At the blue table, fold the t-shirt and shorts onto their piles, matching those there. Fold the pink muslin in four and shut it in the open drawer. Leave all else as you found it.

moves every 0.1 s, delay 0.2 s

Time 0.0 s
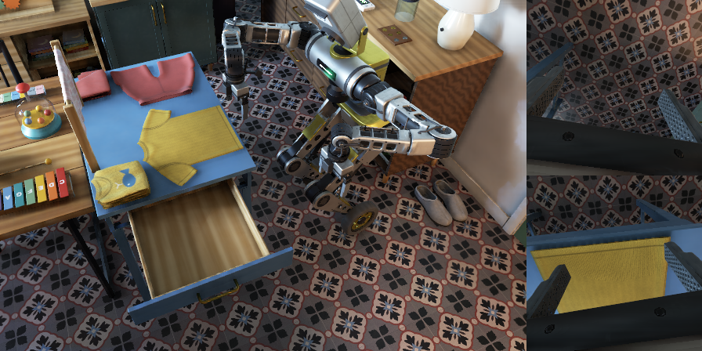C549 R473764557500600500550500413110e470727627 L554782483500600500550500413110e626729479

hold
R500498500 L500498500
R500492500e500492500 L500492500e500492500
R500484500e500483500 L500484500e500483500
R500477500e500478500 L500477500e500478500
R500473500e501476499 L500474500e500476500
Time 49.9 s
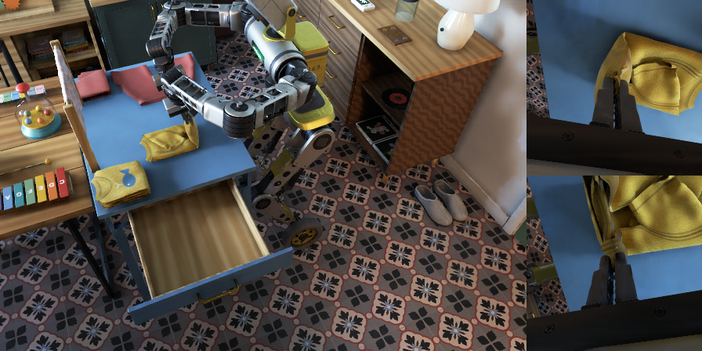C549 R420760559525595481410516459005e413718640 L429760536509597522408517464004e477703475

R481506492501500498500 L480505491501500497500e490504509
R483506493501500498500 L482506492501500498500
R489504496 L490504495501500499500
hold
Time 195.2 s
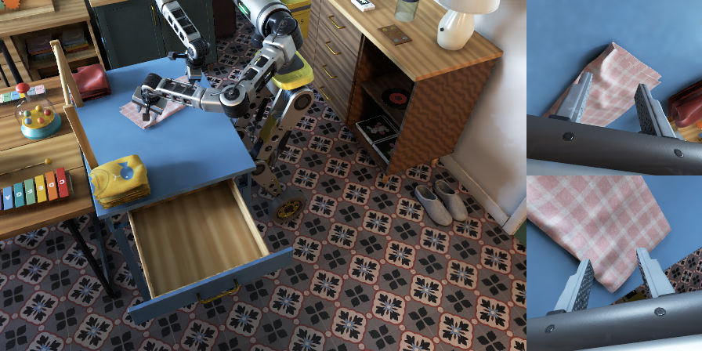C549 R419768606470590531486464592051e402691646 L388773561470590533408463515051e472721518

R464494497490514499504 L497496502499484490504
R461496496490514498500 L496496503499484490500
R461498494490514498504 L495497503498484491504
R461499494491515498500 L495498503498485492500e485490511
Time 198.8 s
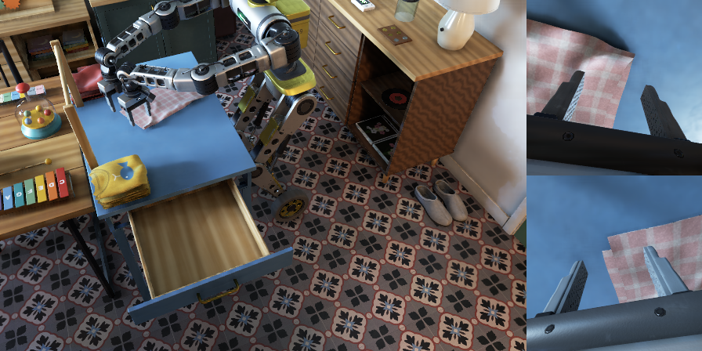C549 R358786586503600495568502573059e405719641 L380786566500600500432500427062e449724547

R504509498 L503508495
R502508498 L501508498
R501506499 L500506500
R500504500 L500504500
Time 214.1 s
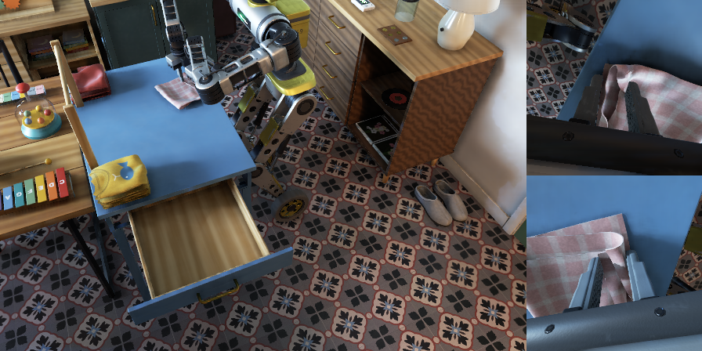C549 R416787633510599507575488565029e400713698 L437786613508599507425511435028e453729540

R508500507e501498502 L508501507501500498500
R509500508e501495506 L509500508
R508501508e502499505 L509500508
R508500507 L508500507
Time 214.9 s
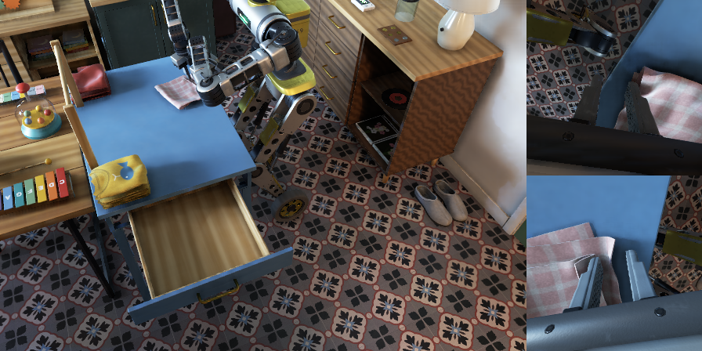C549 R423787639514598510574483565029e401712701 L444787619513599511426517435028e453732543

R507493507 L507493506
R505487505 L505487505
R503483502 L503483503
R501488501 L501489501
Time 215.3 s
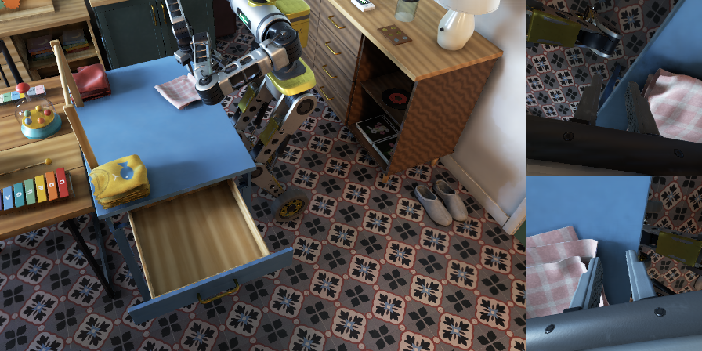C549 R426784642514598510574483565029e402711704 L447783622513599511426517435028e452731545

L500496500
hold
hold
R496497496502500498500 L496497496502500498500
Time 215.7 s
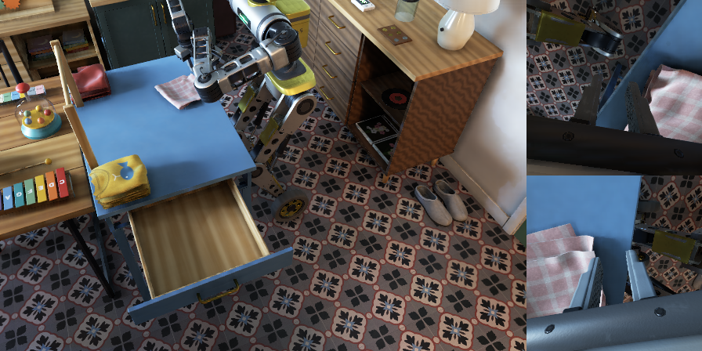C549 R426781642514598510574483565029e402710705 L447780622513599511426517435028e451730545

R492494492503500496503 L491494493503500496503
R489492490504500496500 L488493490504500496500
R487492489504500496500 L486492488504500496500
R485492487504500496500 L484492486504500496500
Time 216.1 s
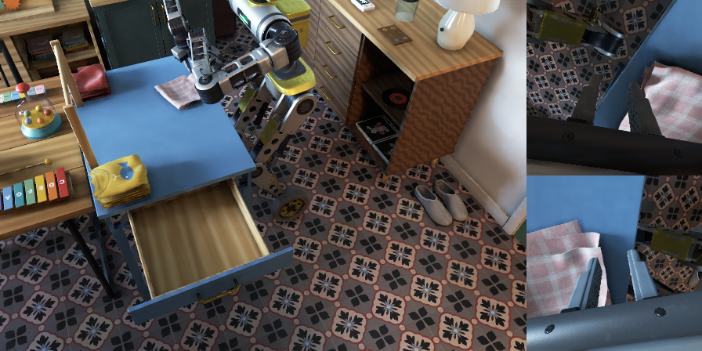C549 R424779640518597513573478564032e401709703 L445778620517598514426522436031e452730543

R483492486504500496504 L482493485504500496503
R482493485504500496500 L481494484503500496500
R481494484504500496500 L479495482503500496500
R479496482504500496500e495496476 L478496481504500496500e502499495
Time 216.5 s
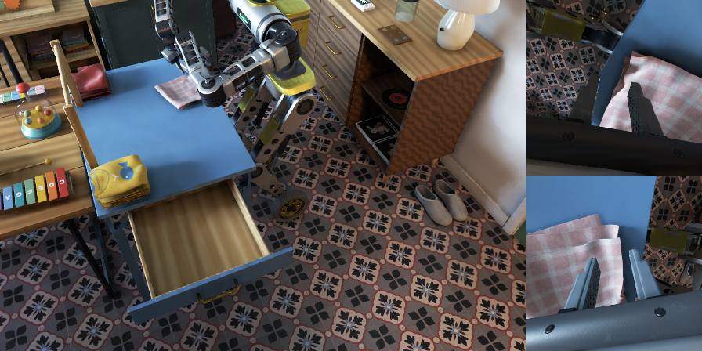C549 R417775634524595519572469562036e399708695 L437775614523595520428530437034e455729538

R478497482504500496503 L478497480504500496503e502497494
R478498482503500497500 L477499480504500496500e500498498
R479500482503500497500 L477501481503500496500e499499501
R479503482504500496500 L478503481503500496500e498500503
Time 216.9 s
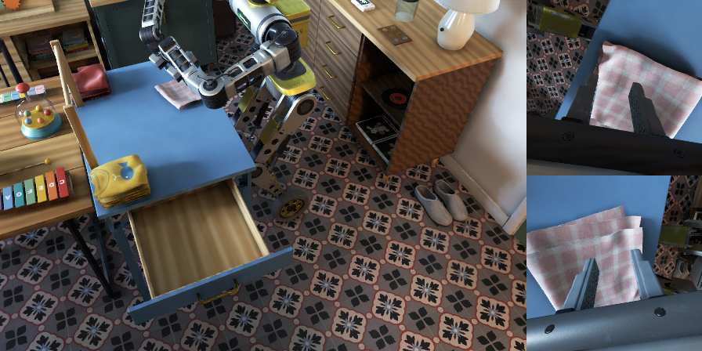C549 R406773626531592525569460560039e396707682 L426773605530592526431540440037e456728535

R480505483504500496504 L479504482504500496503e497500504
R482507484504500496500 L481507483504500496500
R483508485504499497500 L482508485503500496500
R485509488504499497500 L484510487503500496500
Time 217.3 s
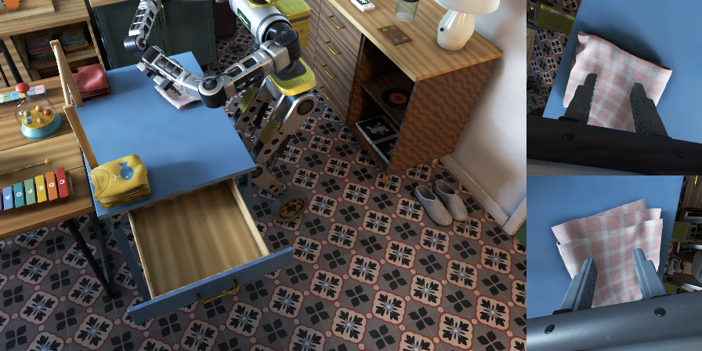C549 R397775618537588531566452557043e396710669 L416775597536588531434548442040e455728537

R487511490504500496504 L487511489504500496503
R490511492503500496500 L490511490504500496500
R493510493503500497500 L492510493503500497500
R497506496 L496506497
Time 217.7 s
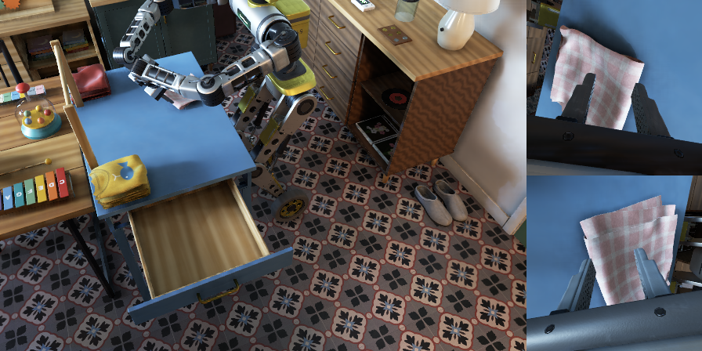C549 R391780613542583536562444555047e398715656 L410780591542583536437556446043e453730542

R499502499 L499502499
L500500499500500500500
hold
hold
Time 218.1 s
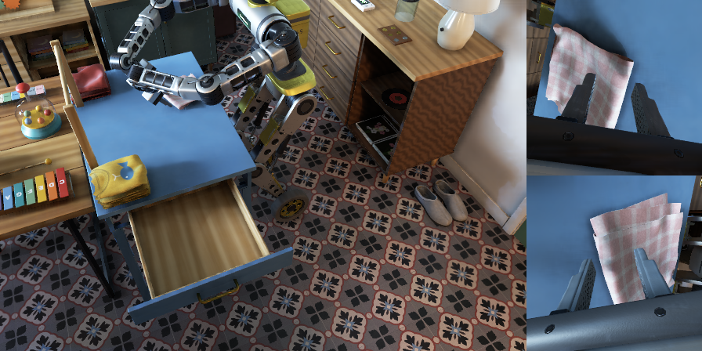C549 R391781613543582538562443554047e399717653 L409781591543582537438557446043e452731543

R501506501 L501507502
R503512502 L502513503
R503513503 L503512503
R502509502500500500495 L502508502500500500496
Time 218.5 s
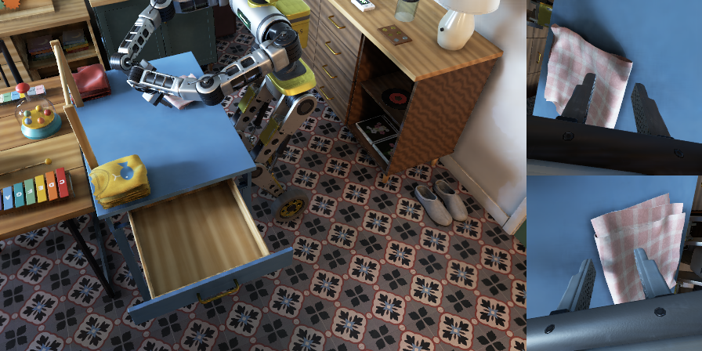C549 R391784613543582538562443554047e399718654 L410784591543582538438557447043e453732544

R501505502 L502505501
R502503502500500500495 L502503501500500500495
R502502502 L501502501
R502501501500500500495 L501501502500500500496
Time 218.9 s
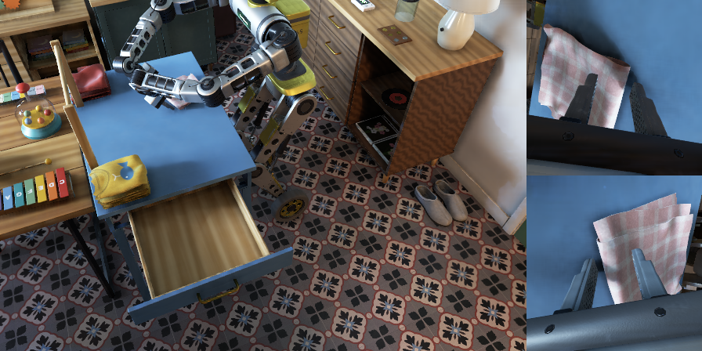C549 R392787614543582538562443554037e399719654 L411787592543582538438557447034e453734544

R502501501 L502501502
R502502502500500500495 L502502501500500500495
R502502502 L501502501
R502502502500500500495 L501501501500500500496
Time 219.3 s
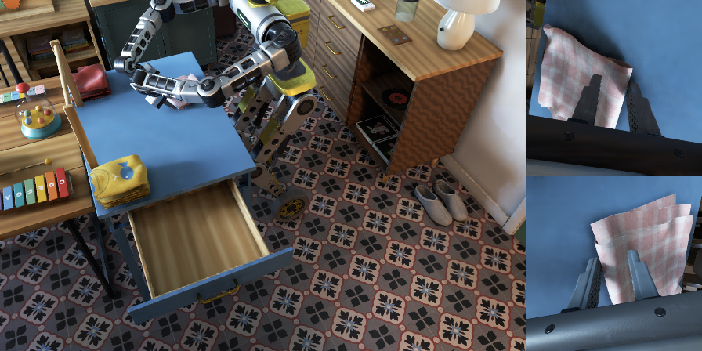C549 R393787614543582538562443554027e399720655 L411787593543582538438557447025e453734543

R502501502 L502501501
R501501502500500500494 L502502501500500500495
R501501502 L501502502
R502502502500500500492 L501501502500500500492
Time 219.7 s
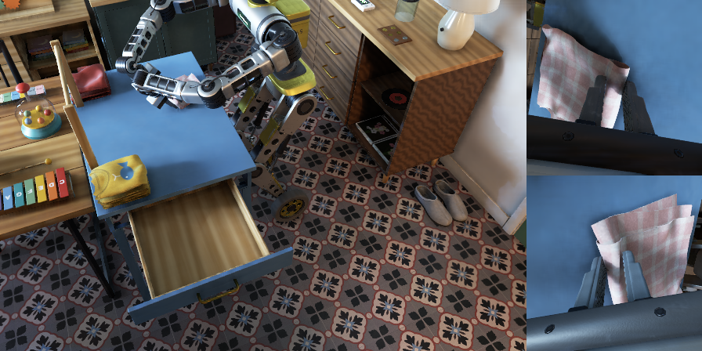C549 R394788615543582538562443554016e399720656 L412788593543582538438557447016e454734543

R503502502500500500492 L502501502500500500492
R503502502500500500495 L503502502500500500495
R502502501500500500495 L502502501500500500495
hold
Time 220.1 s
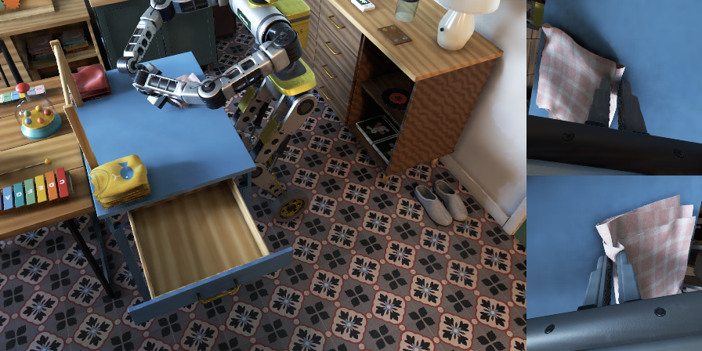C549 R395789616543582538562443554008e399720658 L413789594543582538438557447007e454735543

hold
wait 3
R500495501499500502500 L500495501498500502500
R501490501497500503500 L501489501496500503500
R501486502496500504500 L502485501496500504500
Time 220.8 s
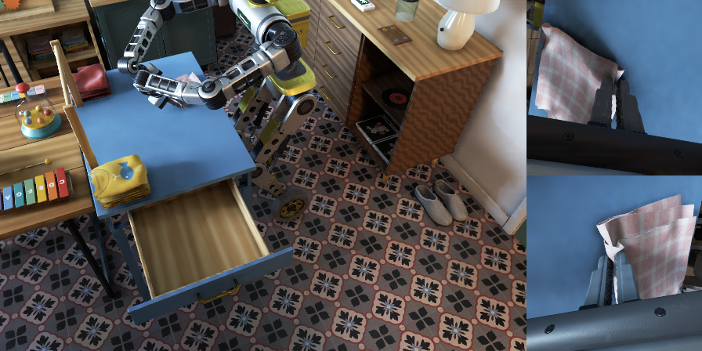C549 R395789616543582538562443554008e398719659 L413789594543582537438557446007e454735542

R501484502496500504500 L502484501497500504500e501487490
R502482502496500504500 L502483501497500504500e500488492
R503480502497500504500 L502481502496500504500e501489493
R503479502497500504500 L503479503496500504500
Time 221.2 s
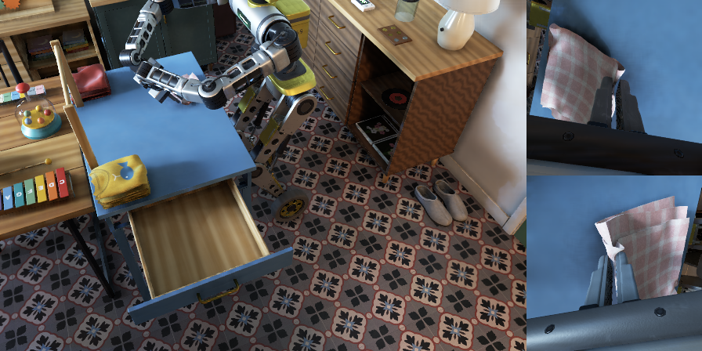C549 R395783617538586533565449557007e397715664 L414783594538586533435550444007e455732539

R503478503496500504500 L504478503496500504500
R503477504496500504500 L504477503497500504500
R504476504497500504500 L504476503497500504500
R504476504497500504500 L504476503496500504500
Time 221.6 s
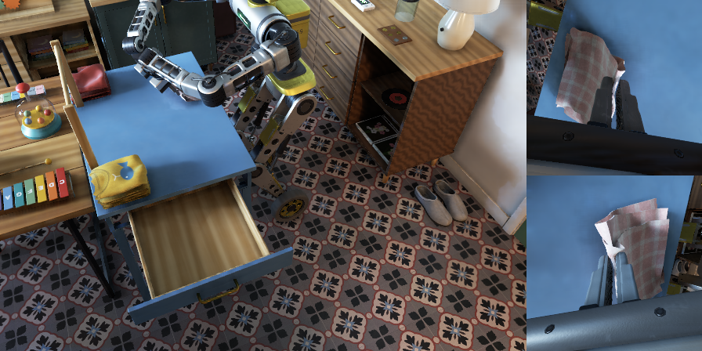C549 R397774618532590528568457559007e396709671 L415774596532591528432542441007e455727537

R504476504497500503500 L504476504496500504500
R504475504496500503500 L504475504496500503500
R504476503496500504500 L504476503496500503500
R504477503497500504500 L504477504497500504500
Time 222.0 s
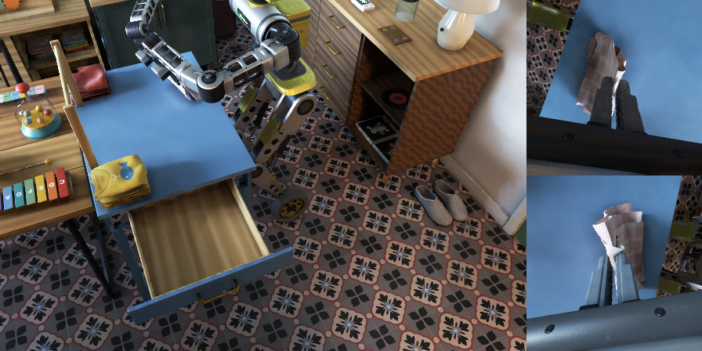C549 R399762620526594523571465562007e396701679 L417762597525594522429533438007e454719535

R503478503497500504500 L504478504497500504500e499482499
R503479503497500504500 L504479502496500504500
R503480503496500504500 L503480502496500504500
R502482502496500504500 L502482502497500504500
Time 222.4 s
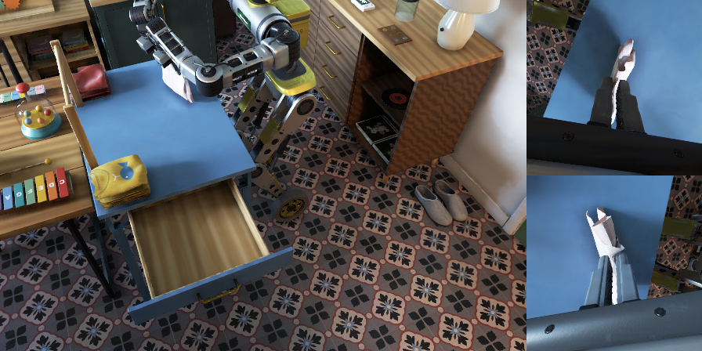C549 R400752621520597517573474563007e398696684 L419752599519597517427526436007e453712535

R501484502497500504500 L502484502497500503500
R501486501497500504500 L501486501496500503500
R501488501497500504500 L501488501496500504500e500482502
R501493501498500502500 L501493501
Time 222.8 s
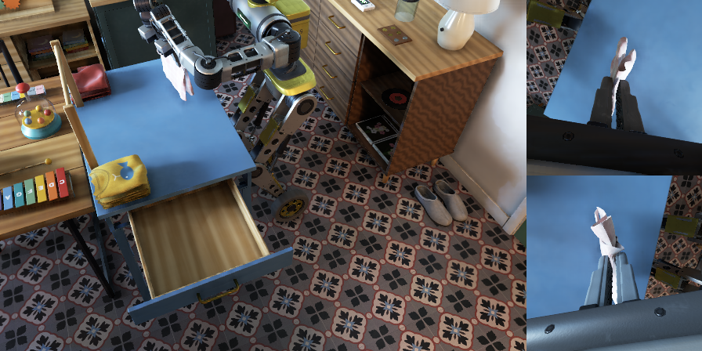C549 R401745622514598512574481564007e399693687 L420745600514598513426519435007e453708536

hold
hold
hold
hold
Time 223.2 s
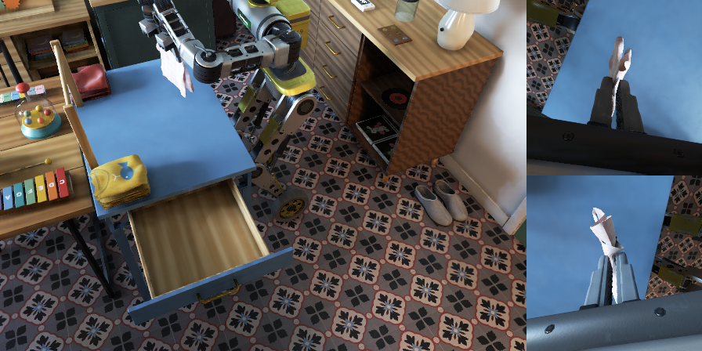C549 R402741622511599509575486565007e400692689 L420742600510599509425514435007e453703536

hold
hold
hold
hold
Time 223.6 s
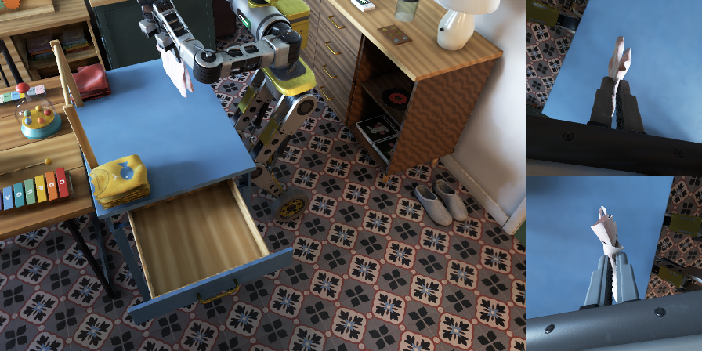C549 R402741622511599509575486565007e399692689 L420742600510599509425514435007e453703536

hold
hold
hold
hold
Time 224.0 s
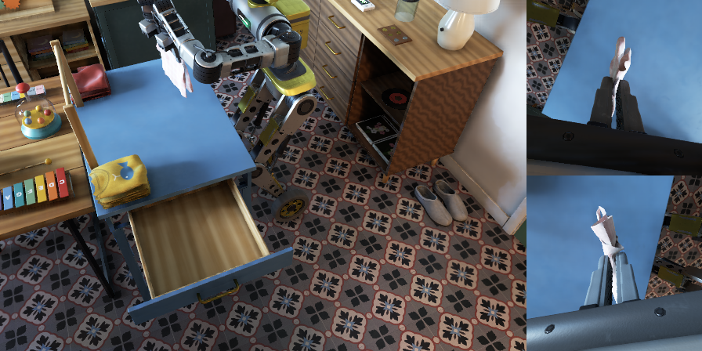C549 R402741622511599509575486565007e399692689 L420742600510599509425514435007e453703536

hold
hold
hold
hold
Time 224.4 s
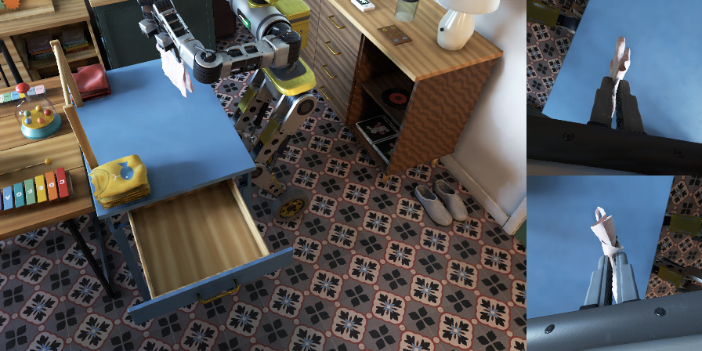C549 R402741622511599509575486565007e399692689 L420742600510599509425514435007e453703536

hold
hold
hold
hold
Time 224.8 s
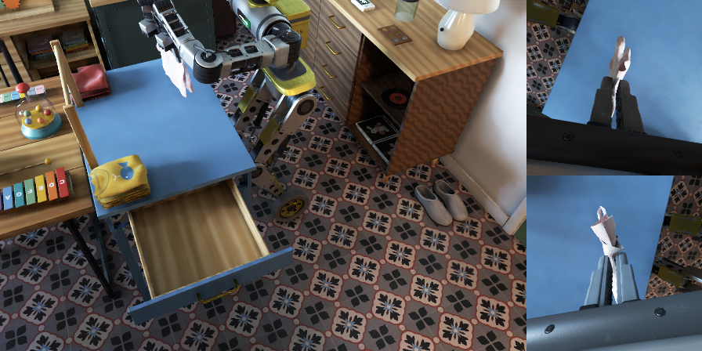C549 R402741622511599509575486565007e399692689 L420742600510599509425514435007e453703536

hold
hold
B500500498
B500500493
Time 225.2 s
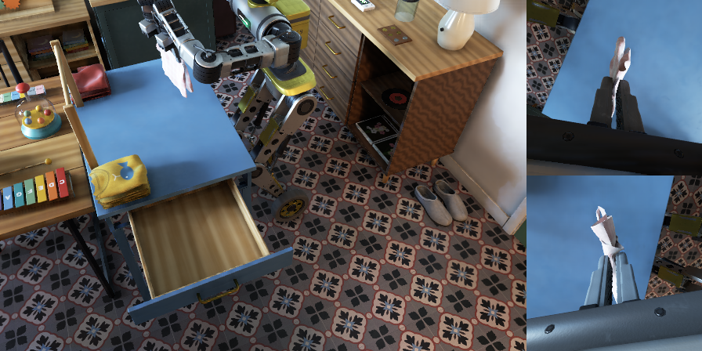C549 R402741622511599509575486565007e399692689 L420742600510599509425514435007e453703536

B500500485
B500500477
B500500469
R500500501 B500500462
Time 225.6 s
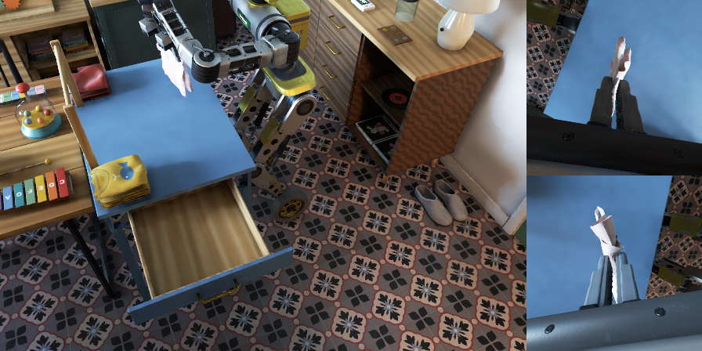C549 R402741625511599509576486563007e401692692 L419742602511599509424514437007e451703537

B500500456
B500500449
B500500443
L500500501 B500500438
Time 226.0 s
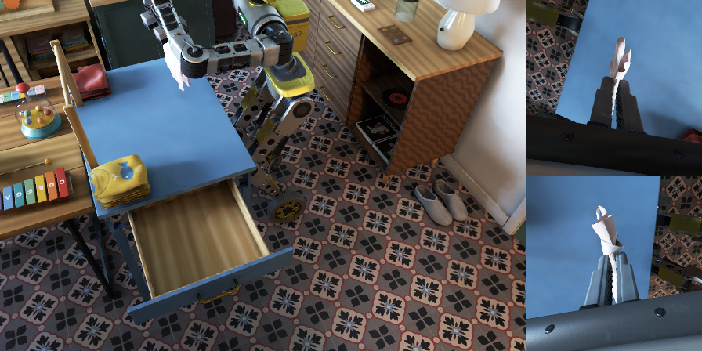C549 R402741639512599508584486552007e412692707 L416742614512599507416514447007e437703547

B500500433
R500500501 L500500500500501500500 B500500429
B500500425
B500500422
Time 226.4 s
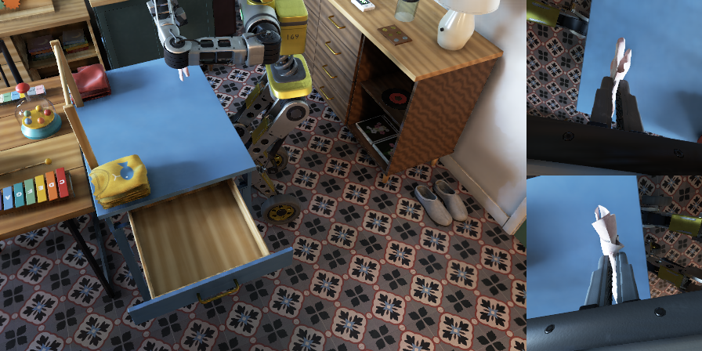C549 R405741656513599505592486537007e424692720 L415742629513599505408514462007e426703558

B500500420
B500500420
L500499500 B500500419
B500500419
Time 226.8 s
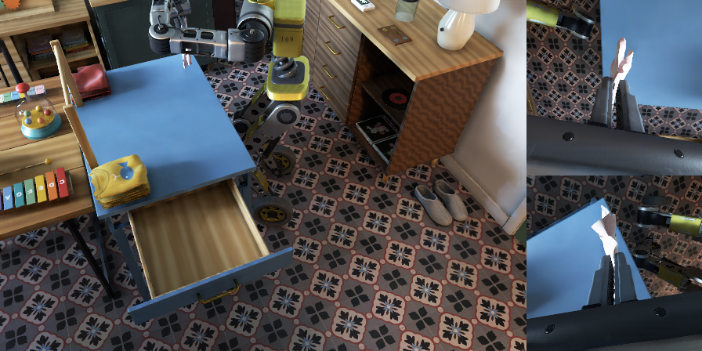C549 R416741682514599501598486511004e455692740 L418742653514599502402514489007e408703585

R500500501500500500490 B500500420
B500500422
B500500425
B500500428
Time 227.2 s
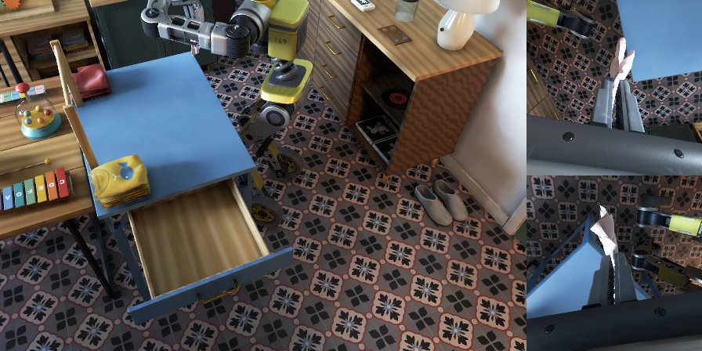C549 R432742703514599498598486487004e484692749 L427741674514599498402514514007e400703611

B500500432
B500500436
B500500442
L500500499500500500490 B500500448
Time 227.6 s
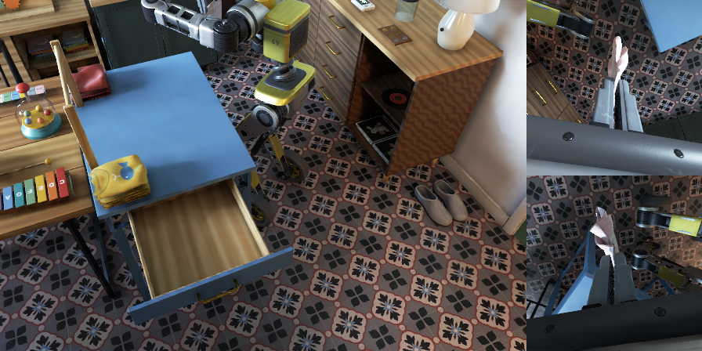C549 R449742717513599495593486466004e510692751 L438741690513599495407514535004e398703633

R499499499 B500500454
B500500460
B500500467
B500500475
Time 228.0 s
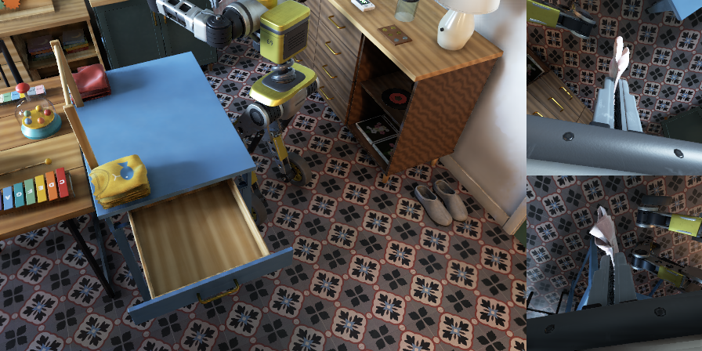C549 R463741724512599493586486452004e527692749 L449741700512599493414514549004e400703649

B500500483
R499500500 L499500499 B500500491
B499500497
B494500500
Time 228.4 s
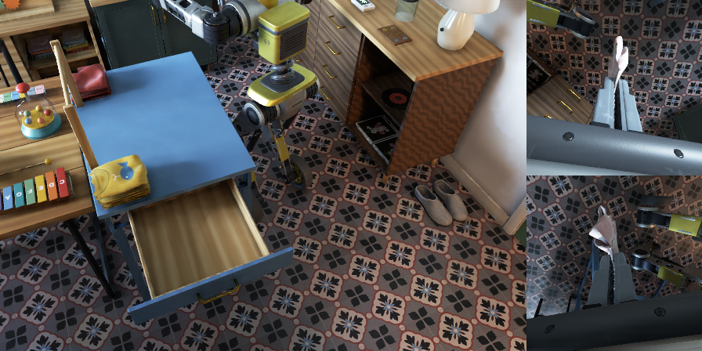C549 R470741727512599492583486446004e534692747 L454741704512599492417514555004e401703655

L500500500 B486500501
B478500500
B470500500
B464500500
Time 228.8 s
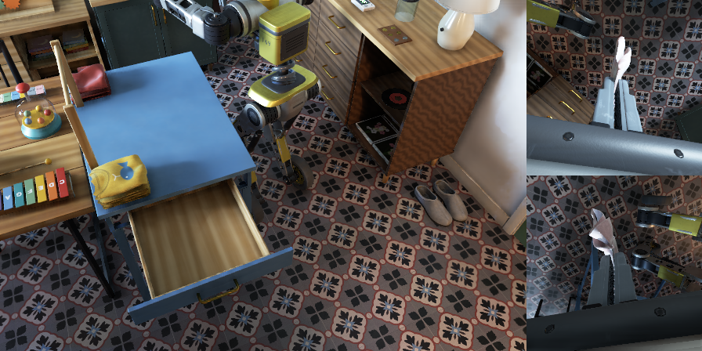C549 R472741724512599492583486446004e537692743 L456742701512599492417514555004e405703650

B458500500
B452500500
B446500501
B441500501
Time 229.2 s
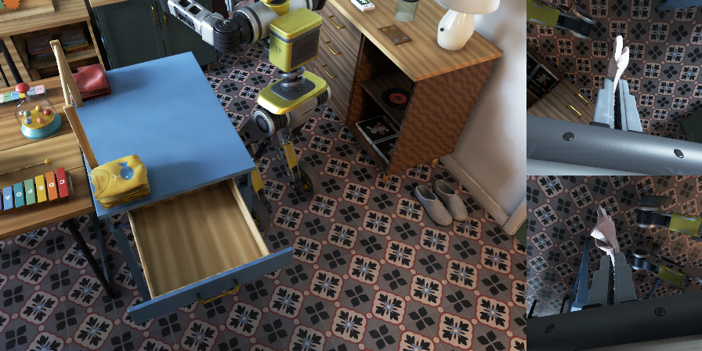C549 R483741711512599492583486446004e549692729 L467742688512599492417514555004e417703636

B438500500
B435500500
B432500500
B431500500
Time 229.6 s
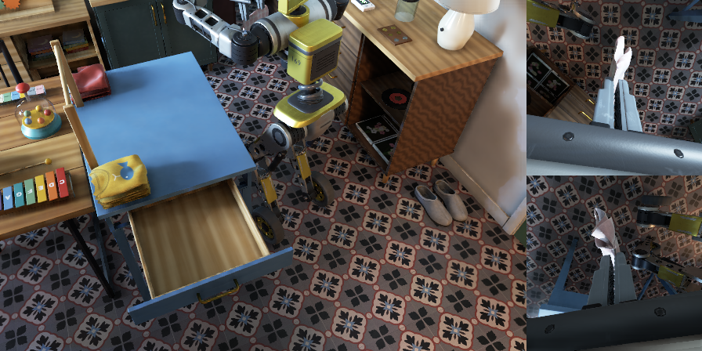C549 R501741691512599492583486446004e567692708 L484741667512599492417514555004e434703615

B430500501
B431500501
B432500500
B433500500
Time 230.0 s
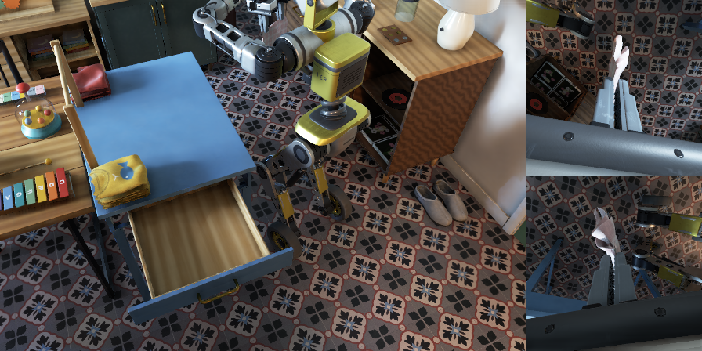C549 R521741667512599492583486446004e587692685 L504742644512599492417514554004e455703591

B436500500
B440500501
B444500501
B449500500
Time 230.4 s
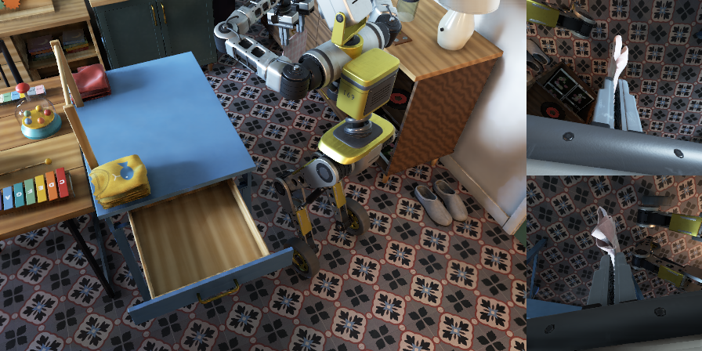C549 R540741645512599492583486446004e606692663 L524741621512599492417514554004e473703570

B455500500
B461500500
L499501500500500500500 B467500500
B474500500
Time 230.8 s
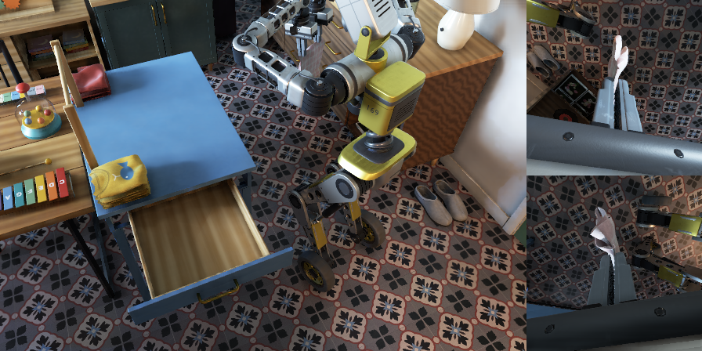C549 R554741628512599492583486446004e619692647 L538741605512599492417514554004e487703554

B482500500
B490500500
B496500501
B500500507
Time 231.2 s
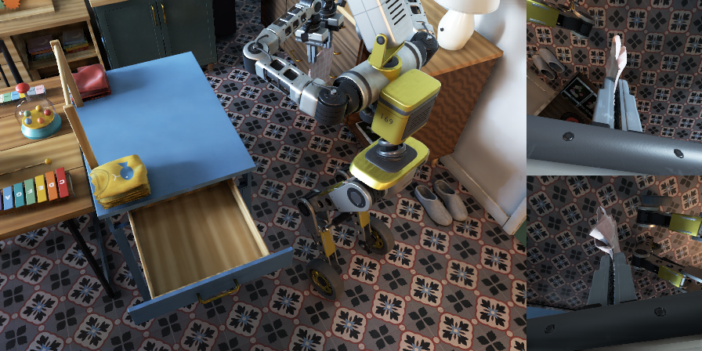C549 R561741620512599492583486446004e625692641 L544742597511599493417514554004e492703547

B500500516
B500500525
R500500499 B500500534
B500500544
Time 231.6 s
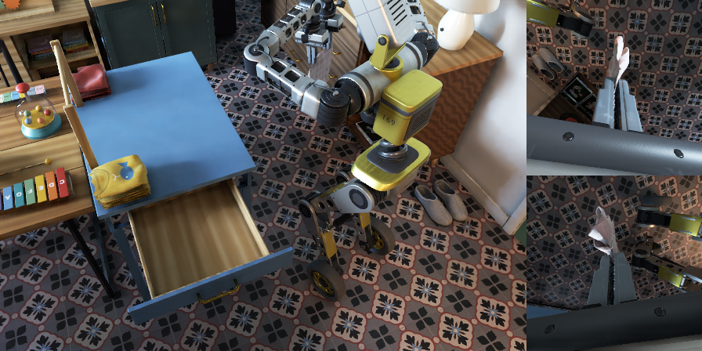C549 R558741619512599492585486449004e619692642 L542742595512599493415514551004e491703543

B499500552
B499500558
B500500564
R499500500 L499500499 B500500570
